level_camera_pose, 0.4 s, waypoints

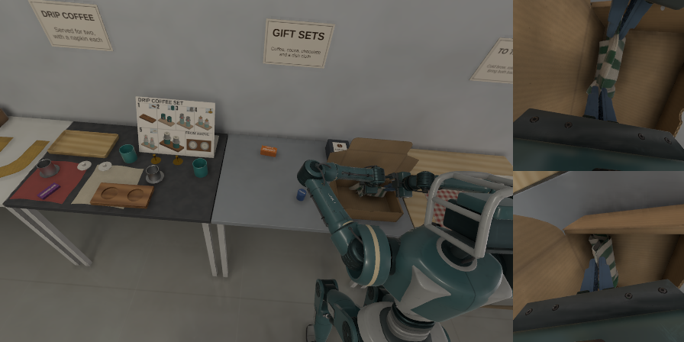R 683 952 762, -22 86 47, -4 47 -88, 5. L 579 950 771, 25 86 45, -4 47 -88, 4. Base. Camera 1058, 4 75 66, 100 -5 0
R671738441478586547496547412005 L645737443525586545496547412004 B500500500

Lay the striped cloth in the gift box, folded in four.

R670749431478592532496532405006 L644748433524592531495533406005
